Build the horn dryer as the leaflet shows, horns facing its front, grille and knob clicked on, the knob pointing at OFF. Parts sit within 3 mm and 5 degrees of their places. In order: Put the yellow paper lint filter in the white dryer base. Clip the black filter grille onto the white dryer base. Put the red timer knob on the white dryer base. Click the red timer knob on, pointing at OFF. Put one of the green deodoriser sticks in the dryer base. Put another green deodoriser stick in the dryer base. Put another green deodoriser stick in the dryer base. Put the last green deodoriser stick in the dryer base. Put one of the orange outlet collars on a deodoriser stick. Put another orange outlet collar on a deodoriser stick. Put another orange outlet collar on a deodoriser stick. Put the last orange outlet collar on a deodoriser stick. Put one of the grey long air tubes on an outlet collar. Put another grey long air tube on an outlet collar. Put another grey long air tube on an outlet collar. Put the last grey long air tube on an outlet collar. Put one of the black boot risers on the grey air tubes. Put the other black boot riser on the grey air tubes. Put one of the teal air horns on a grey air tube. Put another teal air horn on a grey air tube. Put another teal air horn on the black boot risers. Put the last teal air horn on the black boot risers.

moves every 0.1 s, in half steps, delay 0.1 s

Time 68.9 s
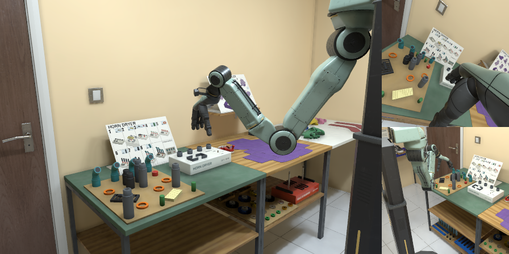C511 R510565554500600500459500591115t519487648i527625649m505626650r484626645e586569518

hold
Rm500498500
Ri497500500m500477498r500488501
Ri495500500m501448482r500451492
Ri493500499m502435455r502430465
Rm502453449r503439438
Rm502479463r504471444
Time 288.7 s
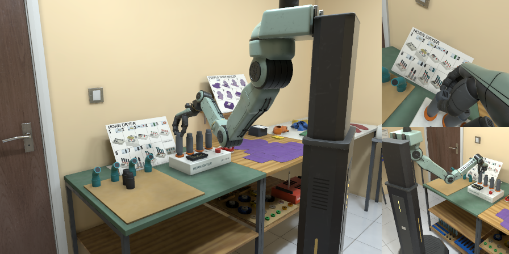C511 R481593653479597493436492576024t520533649i531576650m509576650r487552568e543575563

R499520498
R500514500
R500508500
Rt501527492i498489497m499485494
Rt502530490i498487496m499483493
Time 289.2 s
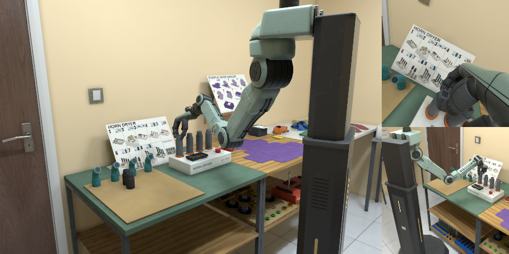C511 R481596653479597493436491576024t521533649i531576650m509576650r487552568e543576562

Rt502533488i498486495m498482492
hold
hold
R500506500t501525492i498489497m500486494
R500504500t500508498i499496499m501495498
Rt500499500i500501500m501500500
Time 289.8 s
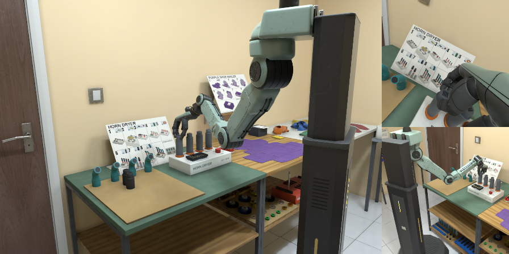C511 R481596653479597493436491576024t521533649i531576650m507576649r487552568e543576562

R500502500m500501500
Rt500499500i500501500m500501500
Ri500501500m500501500
Rt500498500i500503500m500503500
Rt499494500i499508500m500509501r500498503
Rt498492500i499508500m500511500r500497507
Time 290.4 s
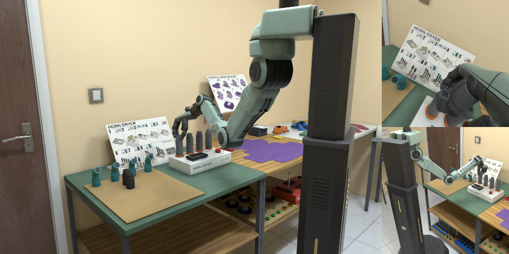C511 R481596653479597493436492576033t521529649i531581650m508581650r487552568e543576562

Rt499496500m500507500r500497508
Rt499500500i500502500m500502500r500498507
R500498500r500499505
R500488500m501499500
R499476498t500499500i500501500m501501500r500500502
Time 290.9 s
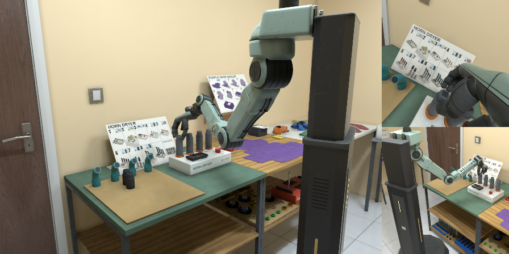C511 R481596653479597493436492576042t520525649i531586650m508587650r487548578e543576562

R495472491500498500500
R487476482502494499500m500501500
R472492466503486497500
R458510449503478497500
R446522433502474496500
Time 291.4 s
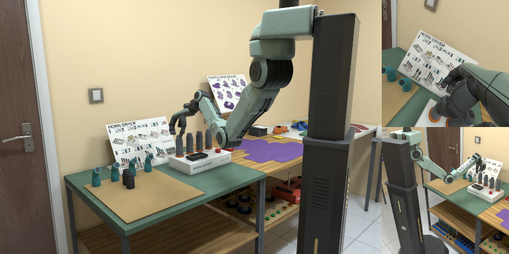C511 R477591647480598493430491571044t520525649i531587650m508588650r487548579e541576562

R440524422503470495500
R436526418506468495500
R436526418505468496500
R436526418505468496500
R436524418505468496500
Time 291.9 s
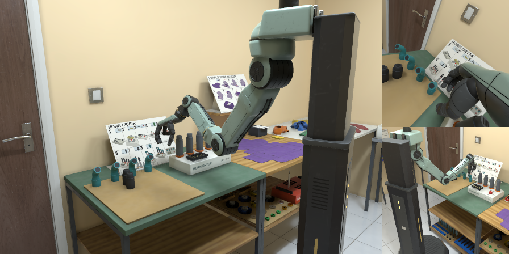C511 R460598625487599493412492547044t520524649i531587650m508588650r487548579e535581552

R437526417503468495500
R437526419505468496500
R436524418505468496500
R436524418505468496500
R436526418505468496500
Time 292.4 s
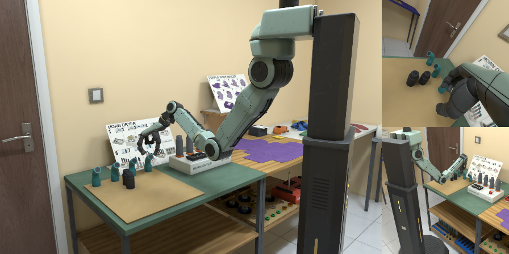C511 R440606600495600496401495514044t520524649i531587650m508588650r487548579e526583542

R439526418505468496500
R440524422505470496500
R444522427503472497500
R457520445502478499500
R471516464502486499500
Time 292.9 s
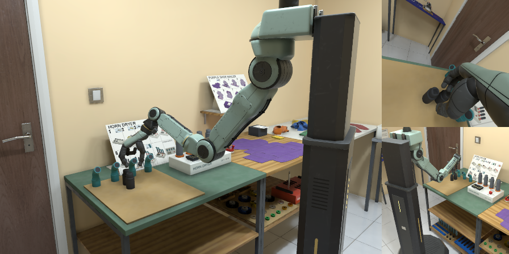C511 R425613580500600499401500487044t520524649i531587650m508588650r487548579e517582536

R487516482
R498518494
hold
R500502500
hold
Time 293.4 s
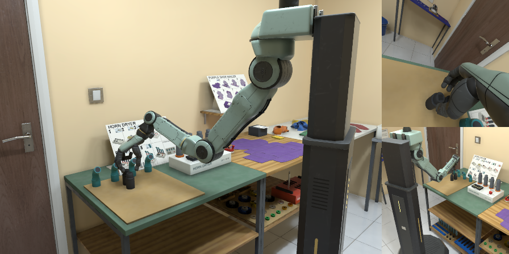C511 R423616577500600500401500484044t520524649i531587650m508588650r487548579e517582535

hold
R500506500
R498516501
R498526501500498500500
R500530500t500502500i500498500m500498500
R500526500t500506500i500494500m500495500
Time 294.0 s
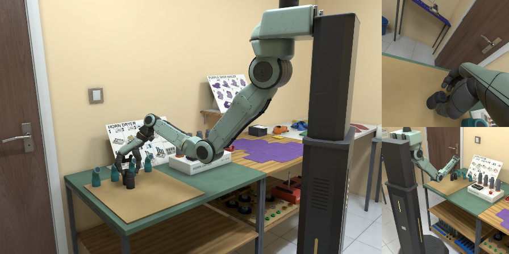C511 R423620577500600499401500484044t520524649i531587650m508588650r487548579e517583535

R500520500t500509500i500491500m500491500
Rt500511500i500489500m500489500
R500502500502500499500t500511500i500494500m500489500
Rt500500499i500498500m500499500
Rt501512496i499494498m499495497r500501499
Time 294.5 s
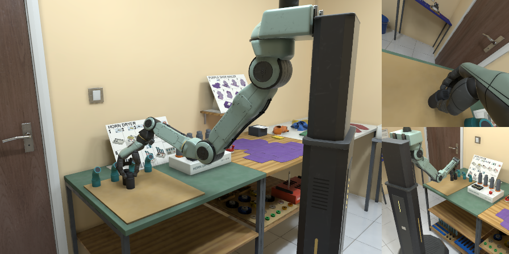C511 R423624577500600500401500484027t520532650i531578651m509579651r487548579e518583534

Rt502523492i498488496m499489494r500500497
Rt503532489i498484495m499485493r500500496
hold
R500492500m499483493r500500497
R500480500i497484495r500500497
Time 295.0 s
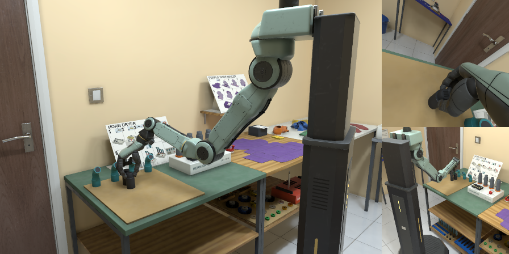C511 R423623577500600500401500484024t519535648i532577650m508579650r487548575e518583534

R500468500r500500497
R501460502t505530490r500501497
R508454509r500501497
R517452522500502500500
R534456542500506500500i497483494r500501497
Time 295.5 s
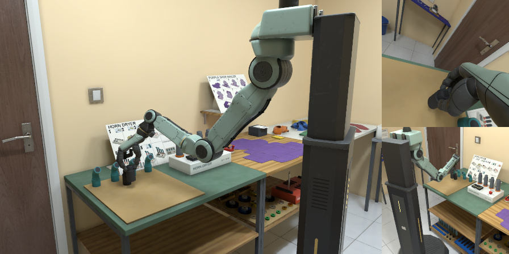C511 R425612580500600501401500484024t519535648i531577650m507579650r487549570e517581537

R550458560498508501500
R558458569498506501500
R560456572500506500500t505529490r499502499
R560454572500508500500
R560456572500508500500
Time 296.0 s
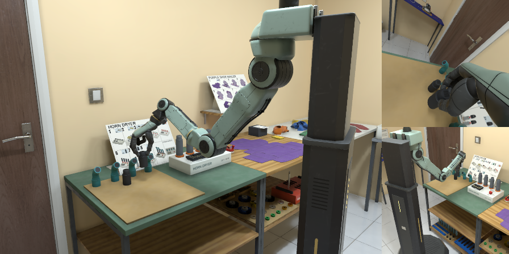C511 R439601596499600500400499490024t519535648i531577650m507579650r486551568e521580544

R560456572503508500500
R560454572503508500500
R560456572500508500500
R559456573500508500500
R560456572500508500500
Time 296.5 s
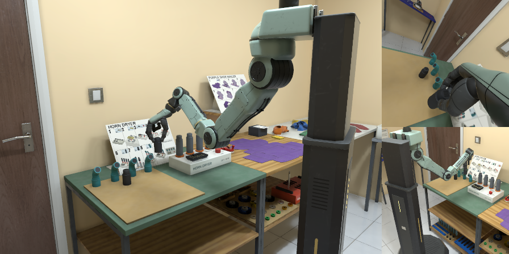C511 R458587619498600501400498499024t519535648i531577650m507579650r486552567e528572559

R560456572500508500500
R560456572502510499500
R560456572503510500500
R559454570501508502500
R559454570501508502500
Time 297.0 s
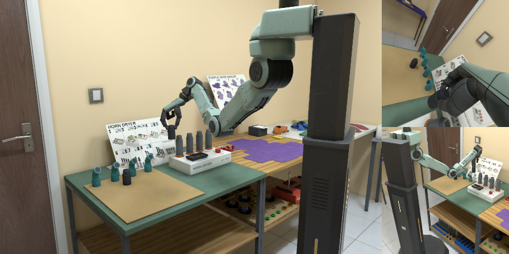C511 R474575639497600502400497507024t519535648i531577650m507579650r486552567e535562572

R560456572503508500500
R560456572502508499500
R558456569500508500500
R555460566501508502500
R546474553503506500500
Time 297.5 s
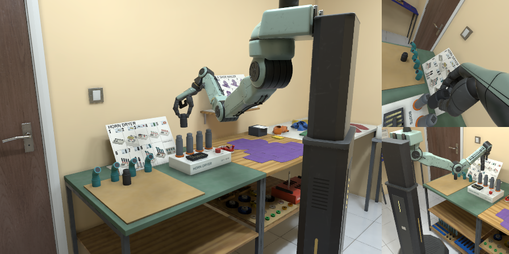C511 R491563659496600502401496515024t519535648i531577650m507579650r486552567e543546584

R533492538503506500500
R517522522
R508546512
R504550505
R501540502
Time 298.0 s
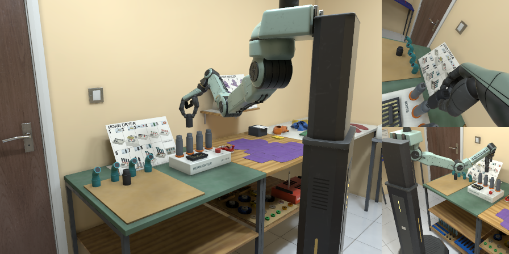C511 R496570665496600503402496517024t519535648i531577650m507579650r486552567e546546585

R500530497
R500522497t504529490m500483492
hold
R500502500
hold
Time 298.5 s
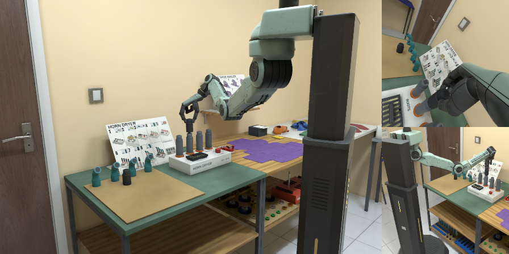C511 R496575665496600504402496517024t519535648i531577650m507579650r486552567e547548584

hold
R502506499500500503500
R502512499498500504500
R500516500
R500518500
R500522500
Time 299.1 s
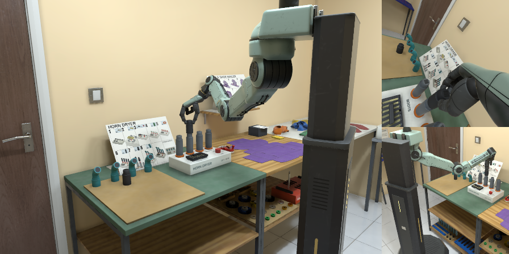C511 R496578665494600503402494517024t519535648i531577650m507579650r486552567e547550583

R500522500
R500518500
R500514500
R500508500
hold
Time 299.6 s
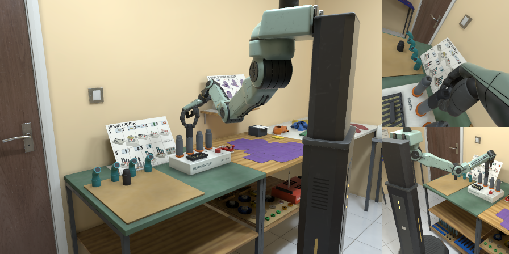C511 R496583665494600503402494517024t519535648i531577650m507579650r486552567e548552583

hold
Rt502515496i499491497m500491496
R499500498t500501500i500499500m500499500
R499498498t500499500i500501500m500501500
R500498500
Rt500499500i500501500m500502500
Rm500502500
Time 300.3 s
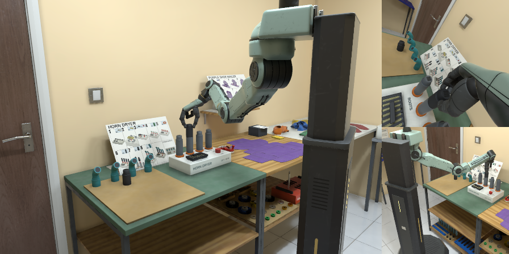C511 R496582665495600503402494517028t519533648i531580650m507580650r486552567e548552583

Rt500495500i499505500m500505500r500500501
Rt501492500i499508499m500506500r500498505
Rt501494500i500506499m501505499r500499506
Rr500499506
R500498500r501499506
R500488500r501498505
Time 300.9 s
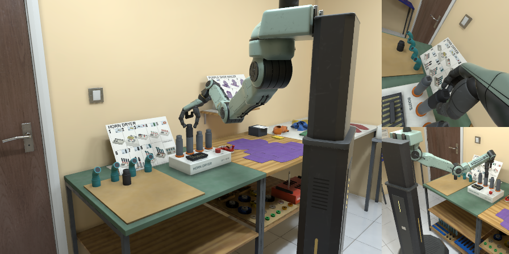C511 R496582665495600503402494517042t519526648i531587650m508587650r486550574e548551583

R499476498t500499500i500501500m500501500r501498504
R495462494
R488458486499504498500r500500502
R472478474495514494500
R456504462491524492500
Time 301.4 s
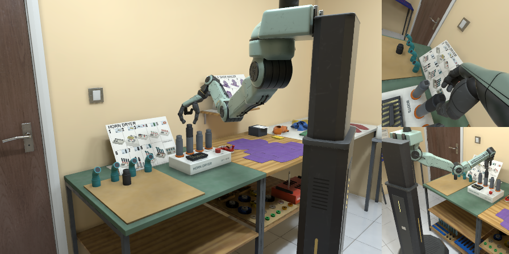C511 R495575664495600503402494519043t519525648i531588650m508587650r487548579e547550583

R442520452489528488500
R438528448488530486500
R438530445488532486500
R438530445488530486500
R438530445488530486500
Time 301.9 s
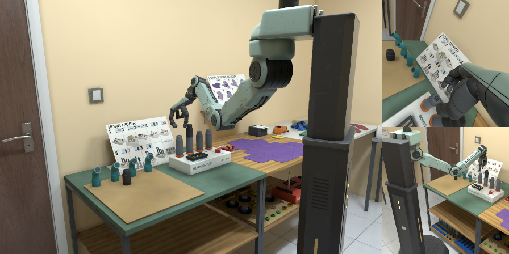C511 R479581648506599491412510547044t519525648i531588650m508588650r487549580e533560572

R438532445491530487500
R438532445491530487500
R438530445488530486500
R438530445488530486500
R438530445492532488500
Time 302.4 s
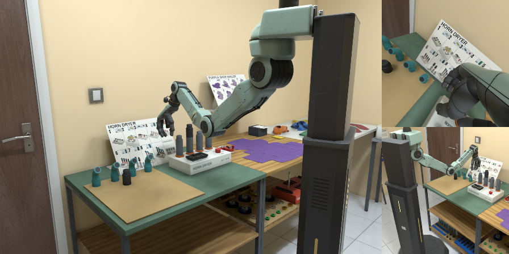C511 R464589634514597479430525567044t519525648i531588650m508588650r487549580e522563564

R439532442502532496500
R436534436511530501500
R436532433515530502500
R435532432517532504500
R435534435515532502500
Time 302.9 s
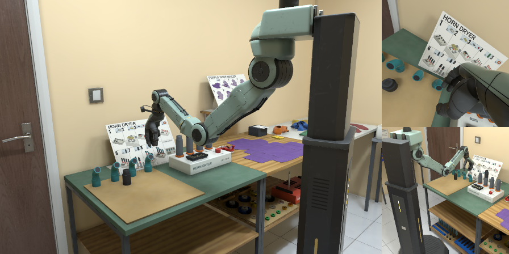C511 R446598617510597478455524586044t519525648i531588650m508588650r487549580e513570550

R435534435515530502500
R435534435515530502500
R435534435515532502500
R438534435515532502500
R442532440514528504500
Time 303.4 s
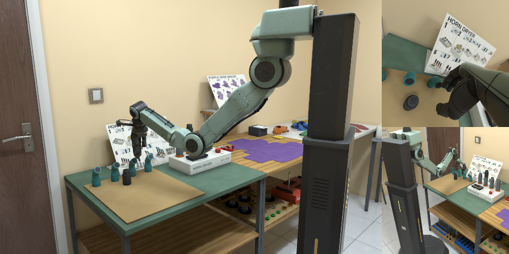C511 R426608598502600492486508599044t519525648i531588650m508588650r487549580e503575530

R453526453511522504500
R471522470508514501500
R485520486504506502500
R495518494501502502500
R500510500
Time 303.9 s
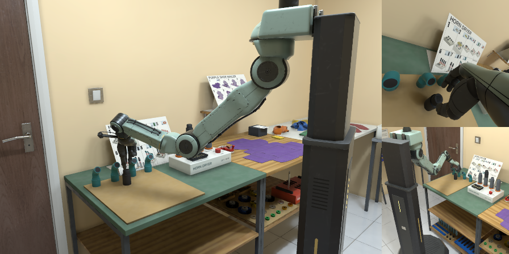C511 R416615589500600500501500600044t519525648i531588650m508588650r487549580e498573524

hold
R500500500
hold
hold
R503508500
R503516500497498500500
